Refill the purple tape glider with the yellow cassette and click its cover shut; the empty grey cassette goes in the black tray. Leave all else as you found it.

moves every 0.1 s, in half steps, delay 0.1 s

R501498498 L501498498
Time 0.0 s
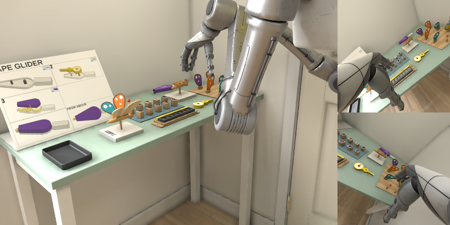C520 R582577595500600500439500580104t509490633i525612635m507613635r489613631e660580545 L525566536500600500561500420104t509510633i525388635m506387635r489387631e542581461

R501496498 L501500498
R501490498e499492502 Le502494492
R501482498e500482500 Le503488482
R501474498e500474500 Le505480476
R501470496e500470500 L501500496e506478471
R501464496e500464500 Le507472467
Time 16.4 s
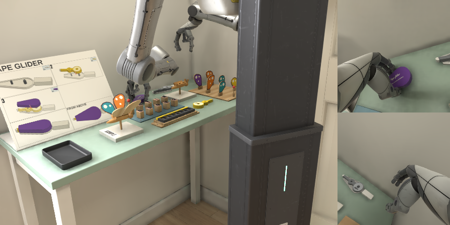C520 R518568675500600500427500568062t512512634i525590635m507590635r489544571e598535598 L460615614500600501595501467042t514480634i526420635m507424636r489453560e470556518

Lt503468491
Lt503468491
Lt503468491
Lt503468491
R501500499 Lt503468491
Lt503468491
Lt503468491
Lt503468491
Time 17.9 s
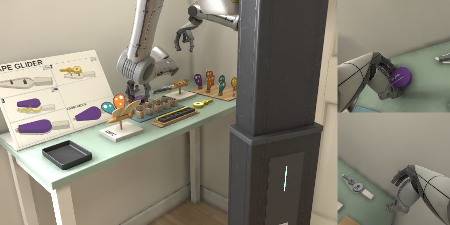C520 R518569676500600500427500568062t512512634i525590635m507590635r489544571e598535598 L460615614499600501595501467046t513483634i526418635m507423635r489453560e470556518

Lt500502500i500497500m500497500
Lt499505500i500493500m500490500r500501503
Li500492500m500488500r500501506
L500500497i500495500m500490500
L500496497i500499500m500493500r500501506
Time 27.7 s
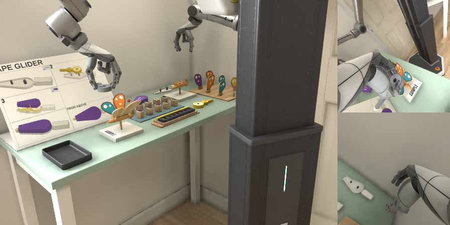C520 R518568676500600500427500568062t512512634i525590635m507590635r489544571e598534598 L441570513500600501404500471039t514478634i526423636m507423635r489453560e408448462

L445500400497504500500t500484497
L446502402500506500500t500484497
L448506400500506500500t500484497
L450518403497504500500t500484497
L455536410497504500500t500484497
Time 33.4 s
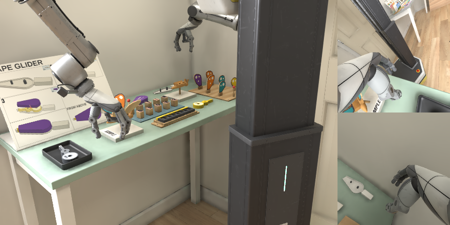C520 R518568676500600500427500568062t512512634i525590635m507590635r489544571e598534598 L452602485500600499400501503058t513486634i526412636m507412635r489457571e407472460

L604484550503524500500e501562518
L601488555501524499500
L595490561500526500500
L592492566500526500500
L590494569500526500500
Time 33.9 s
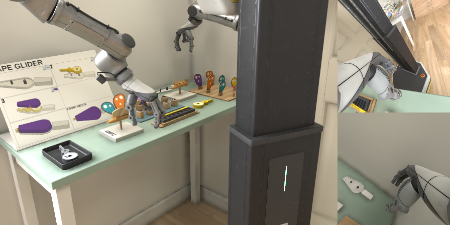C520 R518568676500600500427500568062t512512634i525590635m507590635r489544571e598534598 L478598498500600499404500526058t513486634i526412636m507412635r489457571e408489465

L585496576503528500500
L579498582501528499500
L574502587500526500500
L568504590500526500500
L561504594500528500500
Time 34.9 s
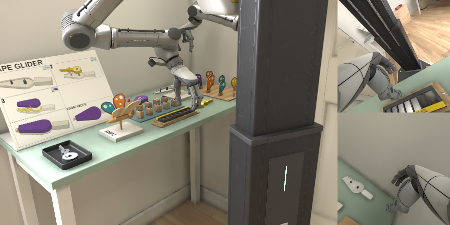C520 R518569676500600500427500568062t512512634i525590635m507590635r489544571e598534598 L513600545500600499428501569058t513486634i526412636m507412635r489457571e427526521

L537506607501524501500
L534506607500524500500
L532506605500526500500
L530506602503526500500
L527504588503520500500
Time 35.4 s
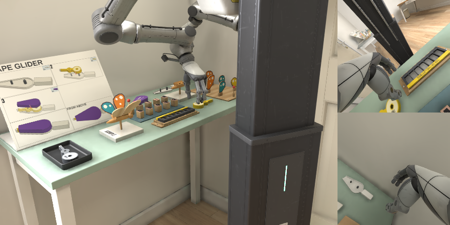C520 R518569676500600500427500568062t512512634i525590635m507590635r489544571e598534598 L522603574500600499446501584058t513486634i526412636m507412635r489457571e447525548

L519502565501514501500
L512502538501510501500
L505500517
L501498504503502500500
hold
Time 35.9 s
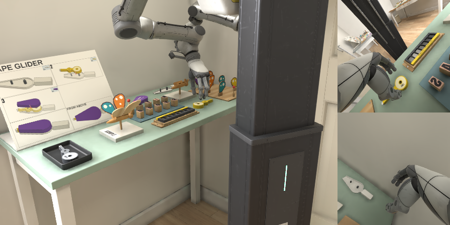C520 R518569676500600500427500568062t512512634i525590635m507590635r489544571e598535598 L527604589500600499457501590058t513486634i526412636m507412635r489457571e460523560

hold
L500500497
hold
hold
hold
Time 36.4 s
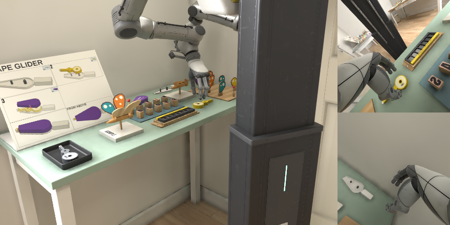C520 R518569676500600500427500568062t512512634i525590635m507590635r489544571e598535598 L527604589500600500457500590058t513486634i526412636m507412635r489457571e460523560

L499498496
hold
L497500497
hold
L500498497
L500500497
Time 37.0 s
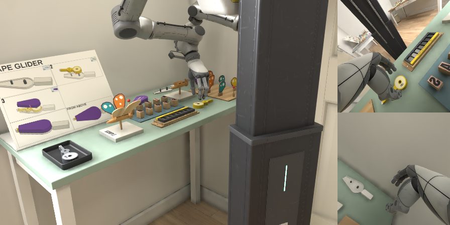C520 R518569676500600500427500568062t512512634i525590635m507590635r489544571e598535598 L526604589500600500457500590058t513486634i526412636m507412635r489457571e459523560

L499514493
L497530489
L499534490
L500530494t500498500i500502500m500502500
L500526497t501494500i500505500m500505500
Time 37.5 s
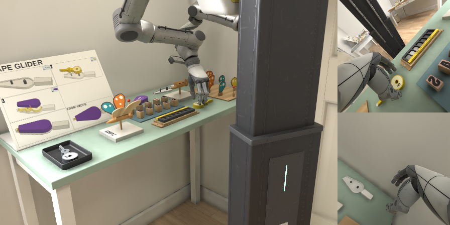C520 R518569676500600500427500568062t512512634i525590635m507590635r489544571e598535598 L526610588500600499457501590058t513486634i526412636m507412635r489457571e461526558

L500522497
L500512497i500505500m500505500
Lt501496500i500506500m500505500
Li500506500m500505500
Lt501497500i500506500m500505500
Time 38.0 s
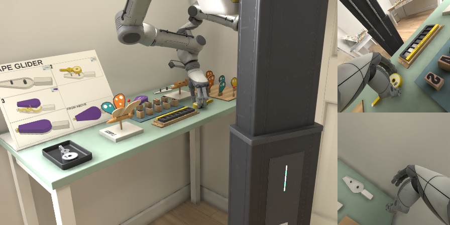C520 R518569676500600500427500568062t512512634i525590635m507590635r489544571e598535598 L526614588500600500457500590044t514480634i526420636m507419635r489457571e463528557

Lt500501500i500506500m499500500
Li500507500m500499500
Lt500494499i499503499m500503499
Lt501483497i498507498m500509498r500500497
Lt502474494i498510496m500513496
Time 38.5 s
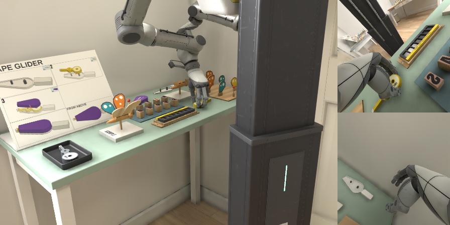C520 R518569676500600500427500568062t512512634i525590635m507590635r489544571e598535598 L526614588500600500457500590039t514479634i526427635m507421635r489457571e463528557

L501496499t501481496i499509498m500510497r500500497
L501478499t501481496i499510498m500512497r500500497
L500458497t501481496i499509498r500500497
L499452499t501480496r500500497
L499458499t501478495m499512496r500499497
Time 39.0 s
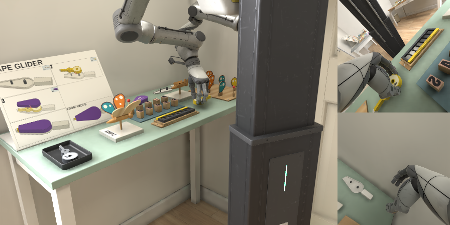C520 R518569676500600500427500568062t512512634i525590635m507590635r489544571e598535598 L526608588500600500457500590036t514477634i526428635m507422635r489457566e461526558

L500474497t501476494i499510497m499513496r500499497
L500488497t501475494r500499497
L501496499t501475493i498511497m500514495
Lt501474493r500499498
Lt501474493m500515495
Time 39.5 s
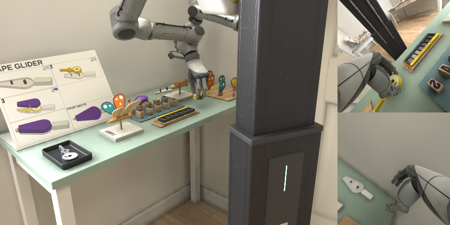C520 R518569676500600500427500568062t512512634i525590635m507590635r489544571e598535598 L526604588500600500457500590035t514477634i526429635m507422635r489455562e458524558

Lt501474493r500499499
L500496497t501474493r499499499
L500480503500492500500t501473493
L497464508500480500500t501473493
L493458515500470500500t501473493
L493462518500466500500t501473492
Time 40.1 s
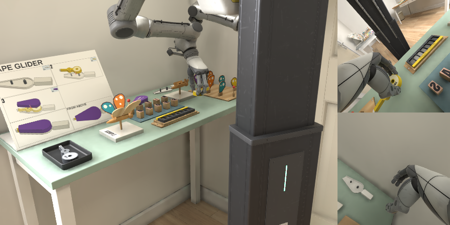C520 R518569676500600500427500568062t512512634i525590635m507590635r489544571e598535598 L526599589500600500449500586035t514477634i525429635m507422635r488454560e456523558

L493462521500464500500t501473492
L494462520500462500500t500473492
L493462521500462500500t500473492
L491462523501462499500t500473492m499516494
L490460521501462499500t500473492e469486488
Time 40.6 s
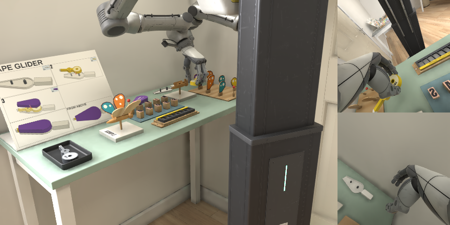C520 R518569676500600500427500568062t512512634i525590635m507590635r489544571e598535598 L524590595500600500423500564035t514476634i525429635m507422636r488454560e448520555

L488460520500462500500t500473492
L488460522499462499500t500473492
L490462524499462499500t500473492
L488464525501462499500t499473492
L488464522503464500500t499473492
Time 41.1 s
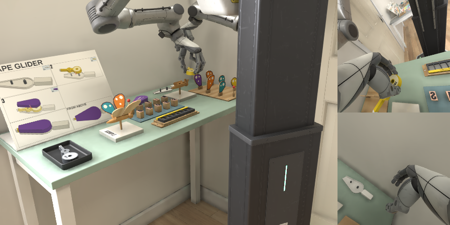C520 R518568676500600500427500568062t512512634i525590635m507590635r489544571e598535598 L521580602500600499406500534035t514476634i525429635m506422635r488454560e441517551

L487466524500464500500t499473492
L488470525500462500500t499473492
L487472527500462500500t499473492
L487474527500462500500t499473492
L487476527501462499500t498473492
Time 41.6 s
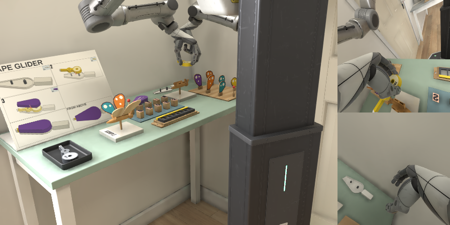C520 R518569676500600500427500568062t512512634i525590635m507590635r489544571e598535598 L517572609500600499400500500035t514476634i525429635m506422635r488454560e436515547

L487478527503462500500t498473492
L487482527501462501500t498473492
L488484528501464501500t498473492
L488486528501464499500t498473492
L487488530501462499500t498473492i499511497
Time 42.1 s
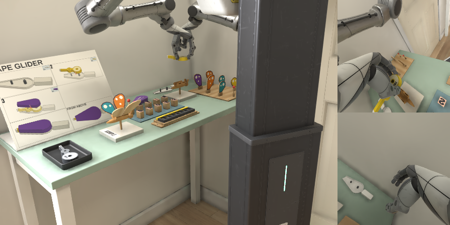C520 R518568676500600500427500568062t512512634i525590635m507590635r489544571e598535598 L513567617500600500406500467035t514476634i525429635m506422635r488454560e433516544

L487492530501462501500t497473492
L487492530501462501500t497473492
L487496530501462501500t497473492
L485500531501462501500t497473492
L485502531501462501500t497473492
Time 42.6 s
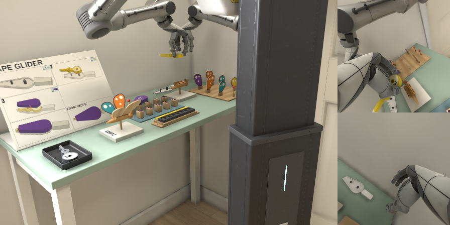C520 R518568676500600500427500568062t512512634i525590635m507590635r489544571e598535598 L509565625500600500423500436035t514476634i526429635m506422635r488454560e435520542

L485504531501462501500t497473492m501516494
L485508531501462501500t496473492
L485512531501464501500t496473492m500516494
L485516531501464501500t496473492
L487520532501462501500t496473492i498510497
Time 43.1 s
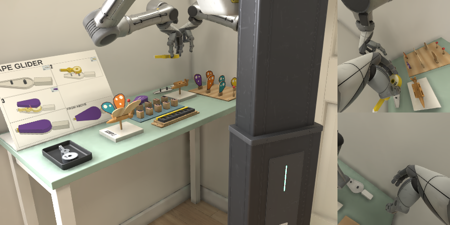C520 R518568676500600500427500568062t512512634i525590635m507590635r489544571e598535598 L505568634500600500449500414035t514476634i526429635m507422635r488454560e440526541

L485524534501462501500t496473492
L485526534501462501500t496473492
L485532531501462501500t496473492
L485538531501462501500t496473492
L484544535500462503500t496473492
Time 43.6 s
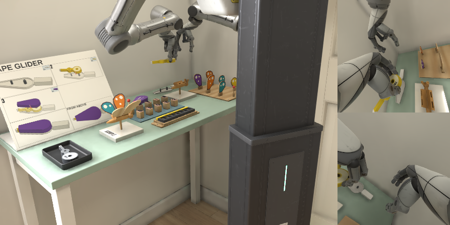C520 R518569676500600500427500568062t512512634i525590635m507590635r489544571e598535598 L500575643501600500481500402035t514476634i526429635m507422635r488454560e450533542

L485550537500462503500t496473492
L487564538501462504500t496473492
L487576538503464506500t495473492e565514524
L488582534501470507500t495473492i499510497
L491578531501476507500t495473492
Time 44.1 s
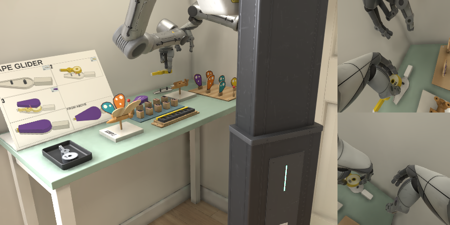C520 R518568676500600500427500568062t512512634i525590635m507590635r489544571e598535598 L496591654499600499515499401035t514476634i526429635m507422635r488454560e464539546

L495560521500484506500t495473492
L497540514501492504500t495473492
L497526508501496501500t495473492
L497520506501496501500t495473492
L500512503t495473492
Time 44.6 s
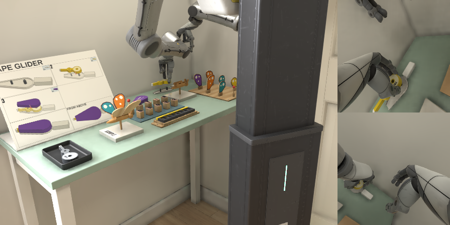C520 R518569676500600500427500568062t512512634i525590635m507590635r489544571e598535598 L495604659497600498525499403035t514476634i527429635m507422635r488454560e475539551

L500504500t495473492
L499500499t495473492i498509498
Lt495473492
Lt495473492
Lt495473492
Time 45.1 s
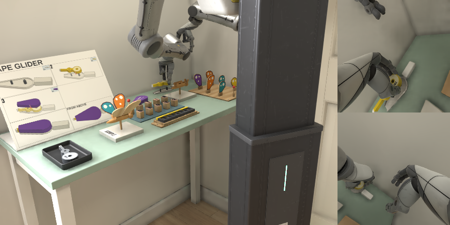C520 R518569676500600500427500568062t512512634i525590635m507590635r489544571e598535598 L494606660496600499526500403035t514476634i526429635m507422635r488454560e477539552

Lt494473492
L501504496t494473492
L501512496t494473492
L501518496t494473492
L501518496501500499500t494473492
L501516496t494473492
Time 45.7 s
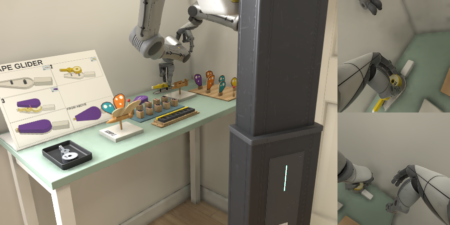C520 R518569676500600500427500568062t512512634i525590635m507590635r489544571e598535598 L495609659496600499526500403035t514476634i526429635m507422635r488454560e478539552

L500516497t494473492
L500516497t494473492
L500514497t494473492
L500508497t494473492
Lt494473492
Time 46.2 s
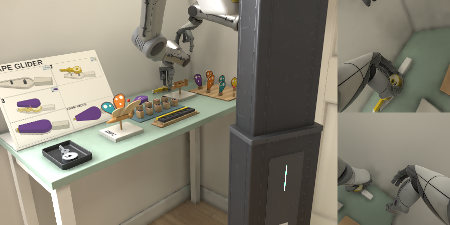C520 R518568676500600500427500568062t512512634i525590635m507590635r489544571e598535598 L495613659497600500526500403035t514476634i526429635m507422635r488454560e480540552

Lt494473492
Lt493473492
Lt495480495i499507498m500513496
Lt498493499i500502500m500504499
Lt500501500i500499500m500499500
hold
Li500498500m500499500
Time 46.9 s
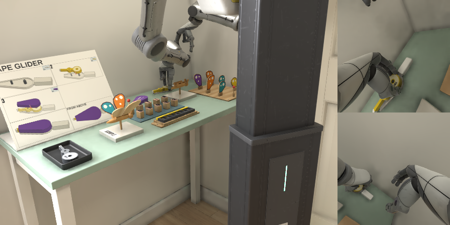C520 R518568676500600500427500568062t512512634i525590635m507590635r489544571e598535598 L495613659497600500526501403037t514479634i526429635m507421636r488454560e480540552

Lt500500499m500499500
Lt500502500i500495500m500497500
Lt499506500i500488500m500493500r500501503
Li500483500r500501506
Lt500503500i500483500m500495500r500501507
Li500488500r501501506
Lt500499500i500499500r501501505
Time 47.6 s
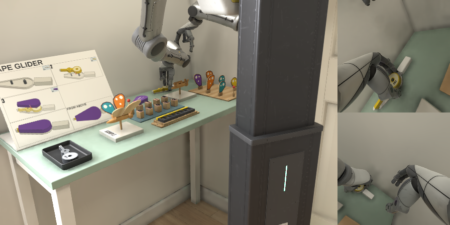C520 R518569676500600500427500568062t512512634i525590635m507590635r489544571e598535598 L495613659497600500526501403054t513484634i526413635m507415635r488455565e480540552

L500496497t500502500m500494500
L499478496500498497500t499504500i500501500m500491500r500501502
L494454491500494494500
L489442483501482496500m500500501e472502488
L483442474500470497500m500503500
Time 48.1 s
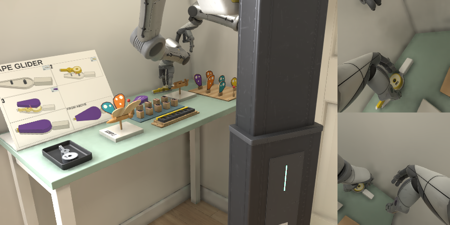C520 R518569676500600500427500568062t512512634i525590635m507590635r489544571e598535598 L494609659499600500528500404062t512487634i526410635m507407635r489457571e478541551

L479452470500464497500m500504500
L478458469500462500500
L475464466499462501500
L474466459499462501500
L470470449499460501500
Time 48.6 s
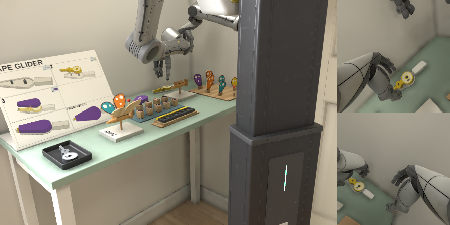C520 R518568676500600500427500568062t512512634i525590635m507590635r489544571e598535598 L489597652500600501556500417062t512488634i526410635m507410635r489457571e475544545

L461474437499460501500e490514473
L453482426499462501500e476514464
L445494417499462501500e475520454
L439512414497464500500e484524446
L436530417497466500500e487524443
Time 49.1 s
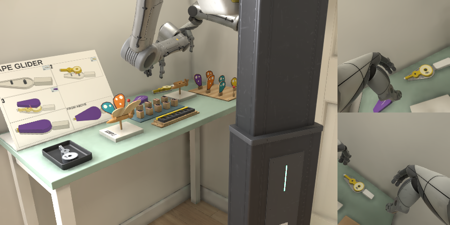C520 R518569676500600500427500568062t512512634i525590635m507590635r489544571e598535598 L478592635500600501581501441062t512488634i526410635m507410635r489457571e471549535

L439544423499470501500e488520445
L442552431499474501500
L455542448499480501500
L469530463499486501500
L483516480500492500500
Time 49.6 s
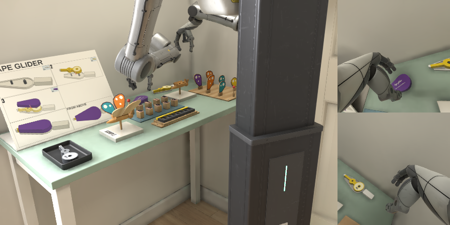C520 R518568676500600500427500568062t512512634i525590635m507590635r489544571e598535598 L463602617500600500593500463062t512488634i526410635m507410635r489457571e468555520

hold
L500498497
hold
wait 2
L501516499
L503532500
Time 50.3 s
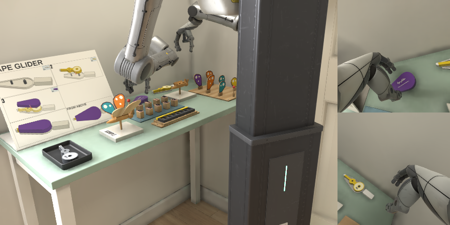C520 R518568676500600500427500568062t512512634i525590635m507590635r489544571e598535598 L461604614500600500594500466062t512488634i526410635m507410635r489457571e468555518

L503534500
L501528499t500498500i500502500m500502500
L501524499t501495500i500506500m500505500
L501522499
L501514499t501496500i500505500m500505500
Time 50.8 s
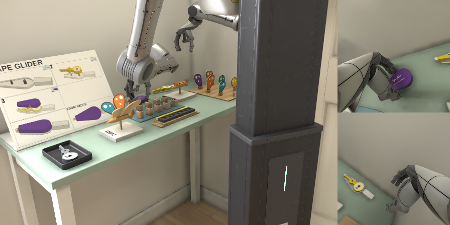C520 R518569676500600500427500568062t512512634i525590635m507590635r489544571e598535598 L461613615500600500594500466058t513486634i526412635m507412635r489457571e470556518

Lt501496500i500504500m500505500
Li500504500m500505500
Lt500501500i500499500m500505500
Lm500505500
Lm500505500
